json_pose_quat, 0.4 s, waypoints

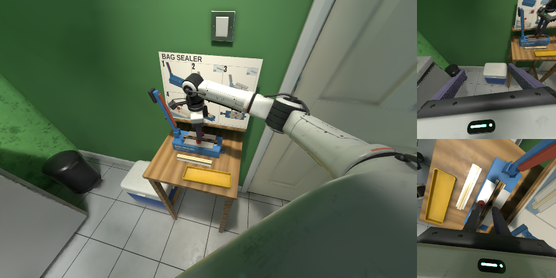R 594 -222 114, 8 -7 -99, 93 -36 10, 36. L 383 427 340, 76 -37 -54, -46 -89 -4, 128. Base. Head -28 46. Camera 142 -37 581, 62 -32 -72, -46 -89 0
{"right": {"position": [0.594, -0.222, 0.114], "rotation": [0.053, 0.825, 0.563, 0.013], "gripper": 0.036}, "left": {"position": [0.383, 0.427, 0.340], "rotation": [0.095, 0.850, -0.219, 0.470], "gripper": 0.128}, "base": [0.000, 0.000, 0.000], "head": [-0.480, 0.798]}

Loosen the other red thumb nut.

{"right": {"position": [0.606, -0.233, 0.114], "rotation": [0.060, 0.984, 0.160, 0.047]}, "left": {"position": [0.383, 0.426, 0.340]}, "head": [-0.470, 0.796]}
